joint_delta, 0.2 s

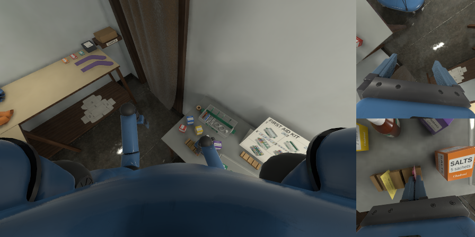R joints -13 -21 104 0 -83 -119, 289 -166 44, 0 0 -100, -74 -67 0, 5. L joints 5 0 112 0 -110 -5, 435 247 196, 4 1 -100, 0 100 1, 94. Torso joints 831. Base. Camera 94 -2 938, 47 -1 -88, -3 -100 0

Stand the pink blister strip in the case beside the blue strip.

R500495528500476500501 B500500500
